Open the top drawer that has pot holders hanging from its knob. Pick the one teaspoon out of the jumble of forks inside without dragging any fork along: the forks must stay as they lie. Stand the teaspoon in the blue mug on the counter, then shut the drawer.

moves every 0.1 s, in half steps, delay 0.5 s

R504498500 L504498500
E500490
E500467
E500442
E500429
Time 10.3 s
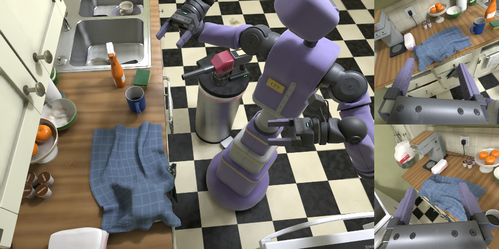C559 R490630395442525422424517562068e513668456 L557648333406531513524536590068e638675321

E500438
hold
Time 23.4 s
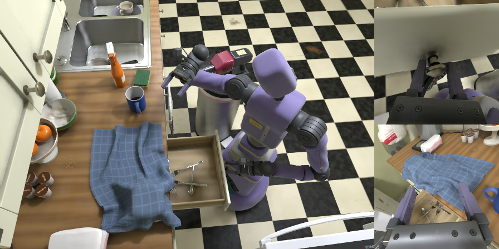C559 R490687396442525422424517562068e509727450 L551783362412544519522500598032e649762350

R503506488504494499500
R505516474508486497500
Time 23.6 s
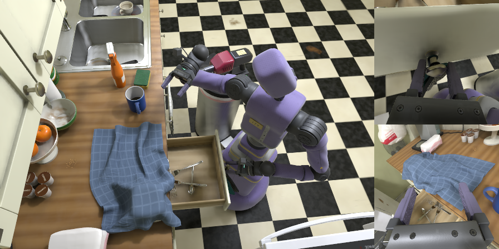C559 R490687396442525422424517562068e509727450 L551783362412544519522500598032e649762350

R507530461515476494500
R511542447519468490500
R516558437524462489500
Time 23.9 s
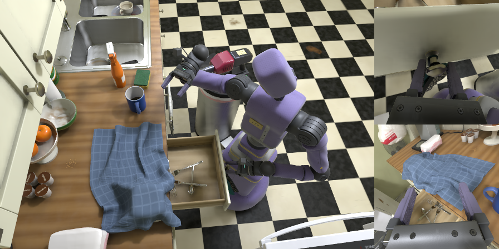C559 R490687396442525422424517562068e509727450 L551783362412544519522500598032e649762350

R523572432528458487500
R532582435528458487500
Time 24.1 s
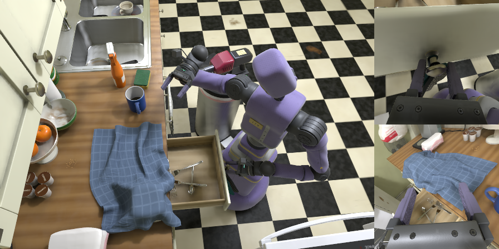C559 R490689393446528420421516559068e509727450 L551783362412544519522500598032e649762350

R539588442525462491500
R544592451521468495500
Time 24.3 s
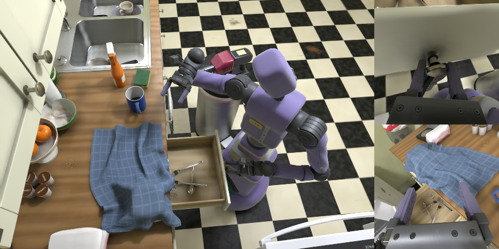C559 R491694387457536417415515550068e509726450 L551783362412544519522500598032e649762350

R546592455519474496500
R544592455518478500500e495526473
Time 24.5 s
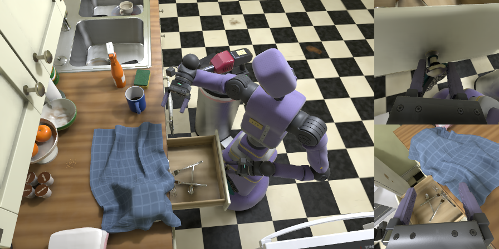C559 R492702379472547416409514538068e509725451 L551783362412544519522500598032e649762350

R540594455516482504493
R532594456511486505500 L504500500
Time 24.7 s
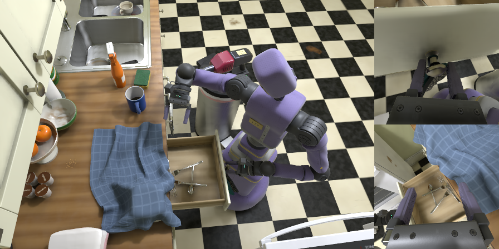C559 R496711373486556418405515526068e508725450 L551783362412544519522500598032e649762350

R528596457509492509482
R525598463507496511500
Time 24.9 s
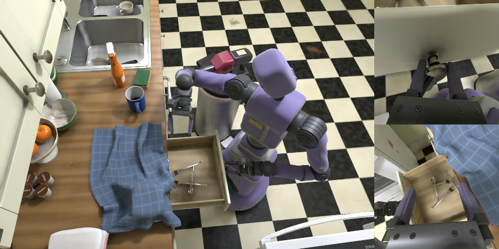C559 R501722368495561421403515518068e508727449 L551783362412544519522500598032e649762350

R524600469505498511491
R523600477505500511500
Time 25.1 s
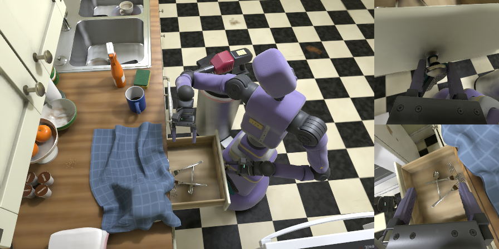C559 R505732362500566425401513512068e508730445 L551783362412544519522500598032e649762350

R522592483503502510496
R520572488501502508500
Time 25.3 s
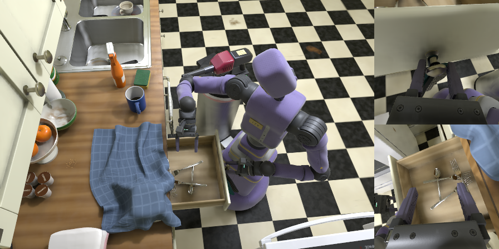C559 R507743358500568427401509509051e508736442 L551783362412544519522500598032e649762350

R515548494
R508524499
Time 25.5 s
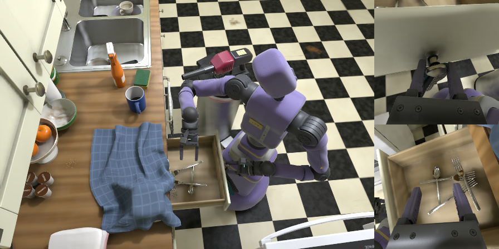C559 R509754354498570428400506508042e511741440 L551783362412544519522500598032e649762350

hold
R502498500
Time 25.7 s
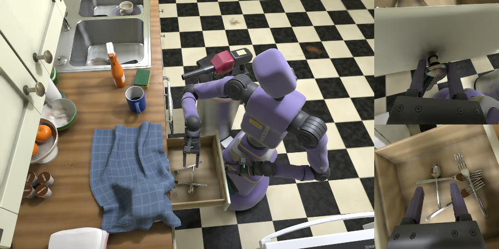C559 R511764352495570429400502509038e514746439 L551783362412544519522500598032e649762350

hold
hold
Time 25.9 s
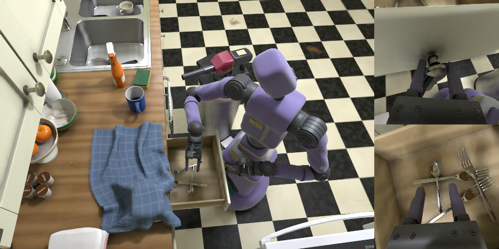C559 R513770351494570429400500509038e516749439 L551783362412544519522500598032e649762350

hold
R504498500
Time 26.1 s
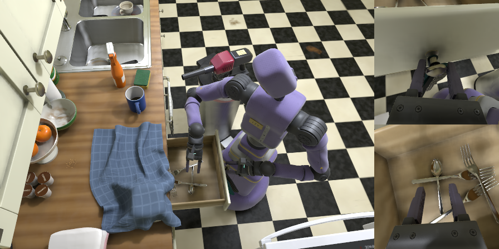C559 R513771351494570429400500509038e516749439 L551783362412544520522500598032e649762350

R504496500
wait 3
R503520504502500502492
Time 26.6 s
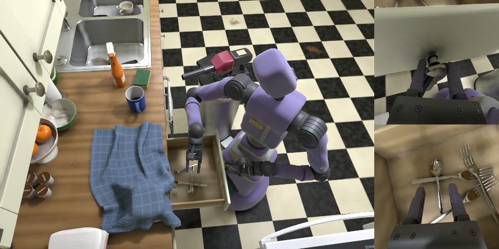C559 R513771351494570429400500509038e516749439 L551783362412544520522500598032e649762350

R503540508502498502486
R503546510
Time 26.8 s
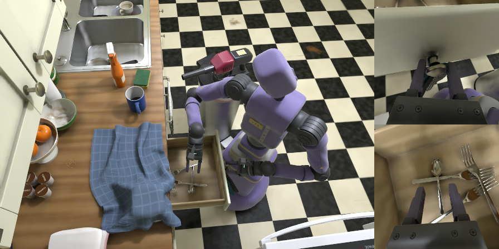C559 R513771351494570429400500509038e516749439 L551783362412544520522500598032e649762350

R503548508500498500490
R503542506500498500500
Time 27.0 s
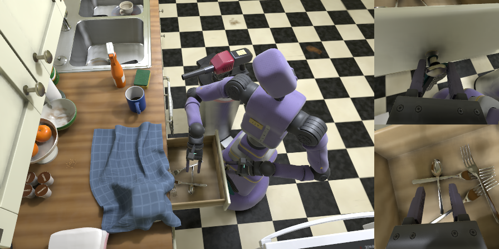C559 R513771351494570429400500509038e516749439 L551783362412544520522500598032e649762350

R501534504
R502528502
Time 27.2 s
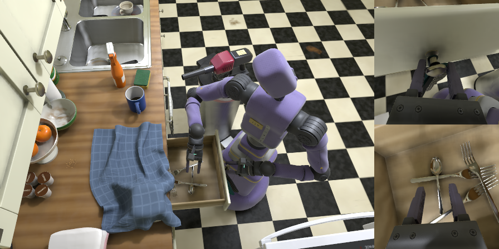C559 R513775352494571430400499508032e517750440 L551783362412544520522500598032e649762350

R504524500
R504514500
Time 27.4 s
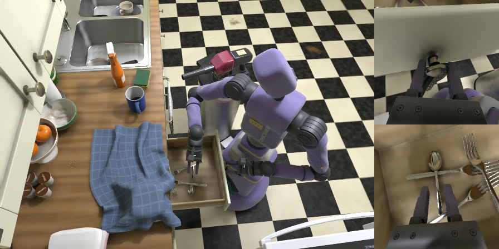C559 R513781353494571430400500508022e519751442 L551783362412544520522500598032e649762350

hold
hold
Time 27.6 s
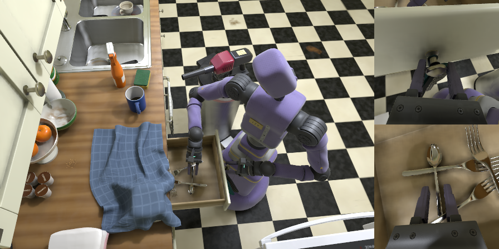C559 R513785353495571430400499507022e520752442 L551783362412544520522500598032e649762350

R502500500500500500478
hold
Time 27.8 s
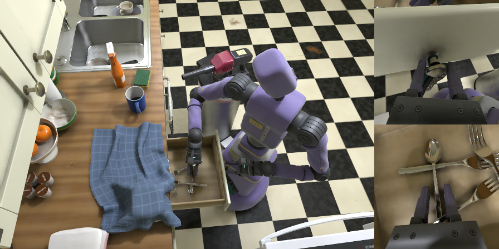C559 R513787353495571430400500507022e521753442 L551783362412544520522500598032e649762350

hold
hold
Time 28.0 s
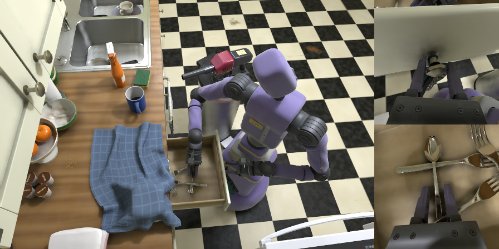C559 R513788353495571429400500507022e521753442 L551783362412544520522500598032e649762350

hold
hold
hold
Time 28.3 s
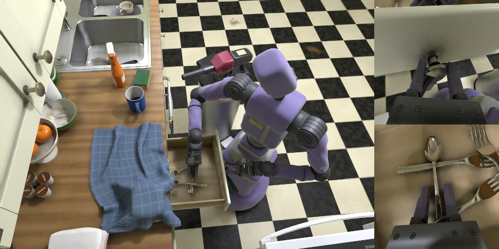C559 R513788353495571429400500507016e521753442 L551783362412544520522500598032e649762350

hold
R501498492496500501500
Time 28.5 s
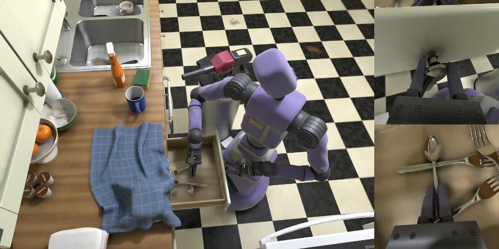C559 R513788353495571429400500507007e521753442 L551783362412544520522500598032e649762350

R500496482492500501500
R501494478490500501500
R500488480490500501500
R502474484
R501456488
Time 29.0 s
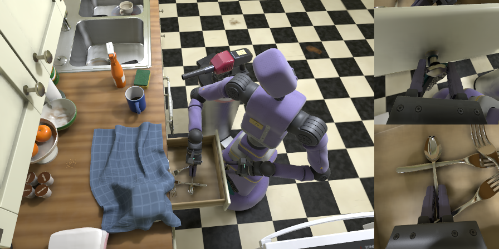C559 R513788352495570429400499507007e521753442 L551783362412544520522500598032e649762350

R502438496
R501428504
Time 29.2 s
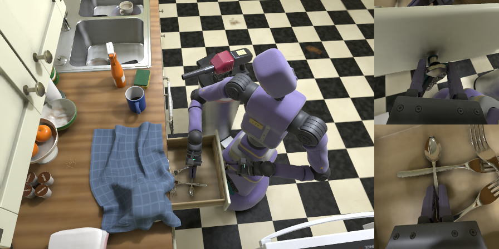C559 R513788350495567426400500507007e522754441 L551783362412544520522500598032e649762350

R503436506
R503454504
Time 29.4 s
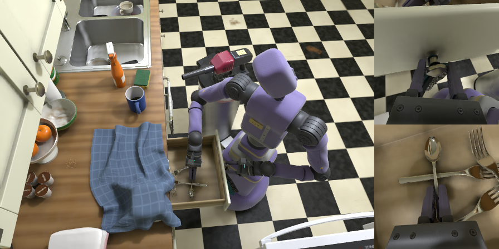C559 R513785348494565424400500507007e522755440 L551783362412544520522500598032e649762350

R502474502
hold
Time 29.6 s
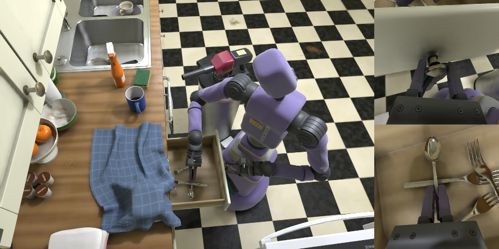C559 R513779347494565425400499507007e520753439 L551783362412544520522500598032e649762350

R502498500
hold
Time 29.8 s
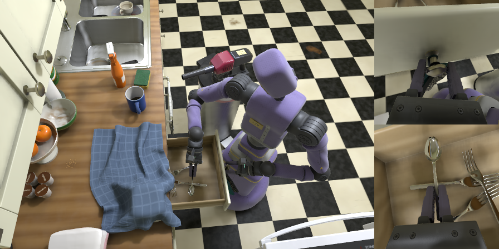C559 R513772348494565425400500507007e518751439 L551783362412544520522500598032e649762350

R502496500500500502500
R501482504501494506500
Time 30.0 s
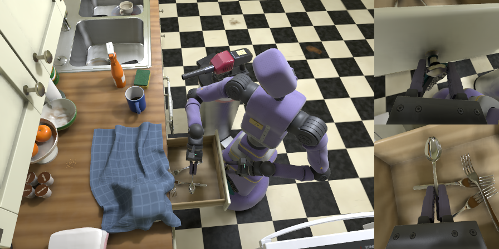C559 R513769348494565425400500507007e517750439 L551783362412544520522500598032e649762350

R501464510503488510500
R500444516506480515500
R498428520508472519500
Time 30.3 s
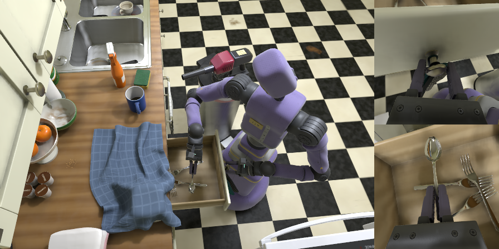C559 R513769348495565424400500507007e517750439 L551783362412544520522500598032e649762350

R493414527511466526500
R490408535514462530500
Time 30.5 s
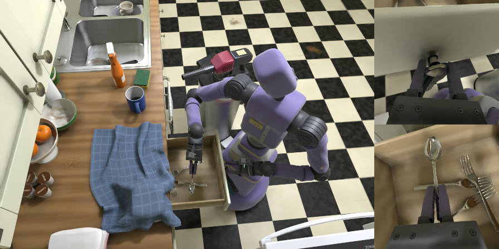C559 R513767349494565425400498505007e516749439 L551783362412544520522500598032e649762350

R484408546516462534500
R479414556516462536500
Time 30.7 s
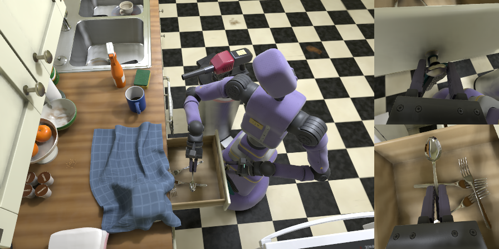C559 R512761350496567426400492498007e513745439 L551783362412544520522500598032e649762350

R472422565517464538500
R465430572517466542500
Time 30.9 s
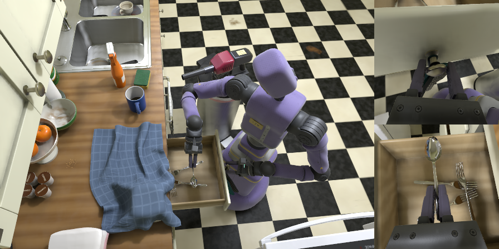C559 R512752353499570428403483485007e509739440 L551783362412544520522500598032e649762350

R458436577514470546500
R454440577512474546500
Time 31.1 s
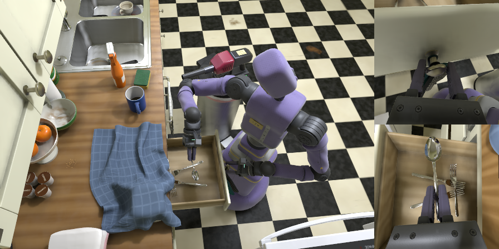C559 R510742358500574433409472470007e506731440 L551783362412544520522500598032e649762350

R450440574512474546500
R447436572513476544500e548416564
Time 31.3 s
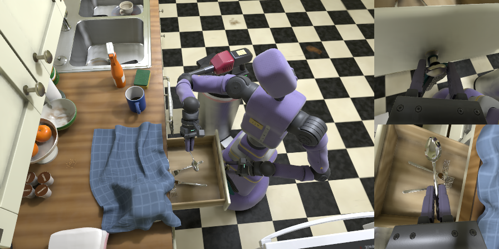C559 R506734365497578437418462456007e505725443 L551783362412544520522500598032e649762350

R445432566513478544500
R446430562513478542500
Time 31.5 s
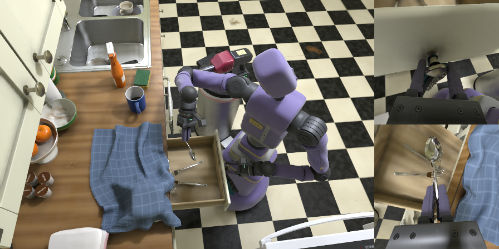C559 R502727373491580441432452445007e506718449 L551783362412544520522500598032e649762350

R445428556515480540500e506480501
R441426551517482538500e514454500
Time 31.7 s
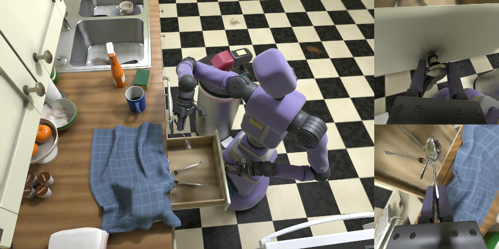C559 R496721381483581443446444437007e511708457 L551783362412544520522499598032e649762350

R436430548526482537500e523432497
R432432548532484538500
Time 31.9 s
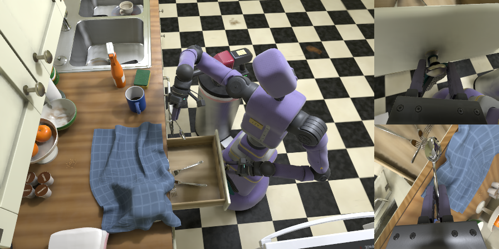C559 R490713388475580445462440430007e515702461 L551783362412544520522499598032e649762350

R428446547538488537500
R424464547542492535500
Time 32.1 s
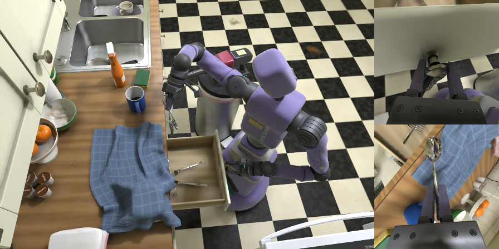C559 R484705394468578447477439424007e516700462 L551783362412544520522499598032e649762350

R426484547544496534500
R432498546544502534500
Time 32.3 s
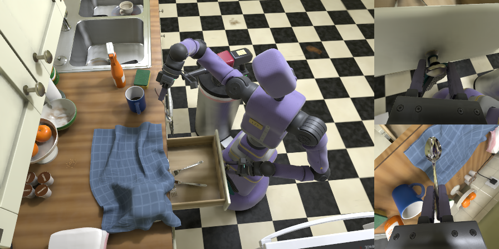C559 R477698400461578452490444418007e519693462 L551783362412544520522500598032e649762350

R443506539539504529500
R456508531531504524500
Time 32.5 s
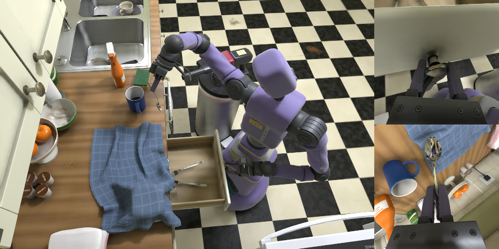C559 R469691405452578460502456410007e521686460 L551783362412544520522500598032e649762350

R471508523522504517500
R482506514513504510500
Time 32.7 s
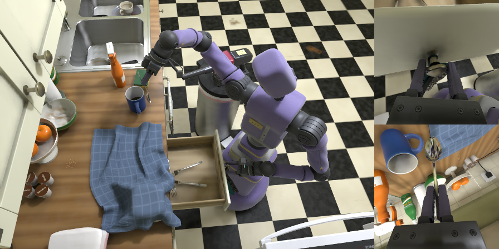C559 R460689410444578472509471405007e521682457 L551783362412544520522500598032e649762350

R493504507505502505500
R500500504
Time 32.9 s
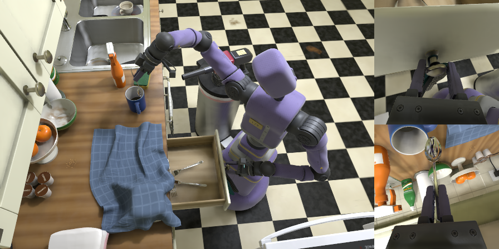C559 R453690414435574484510487401007e521681456 L551783362412544520522500598032e649762350

hold
hold
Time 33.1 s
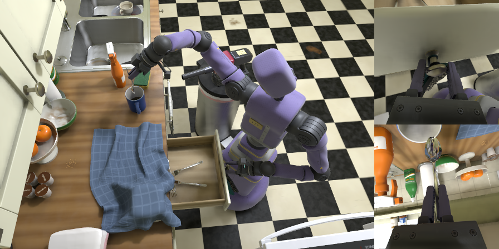C559 R449691416430571491509497400007e520681455 L551783362412544520522500598032e649762350

hold
hold
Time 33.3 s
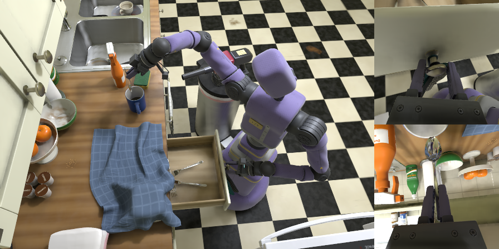C559 R448691417428570493509499400007e520681455 L551783362412544520522500598032e649762350

R506500501
hold
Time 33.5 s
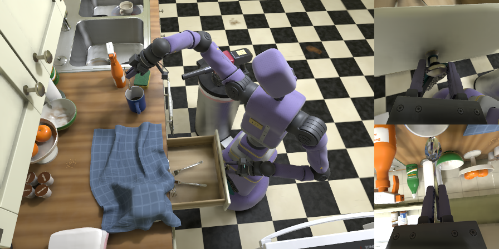C559 R448691417428569493508499400007e520681455 L551783362412544520522500598032e649762350

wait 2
R501522504502502500500
R499546506
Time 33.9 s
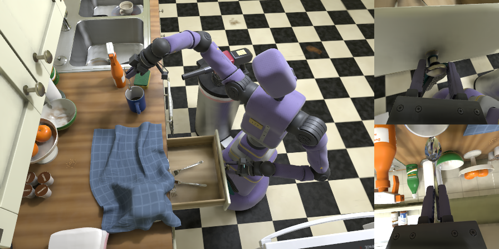C559 R448692417428569493509499400007e520681455 L551783362412544520522500598032e649762350

R501560504
R504568502502500500500
R506570501
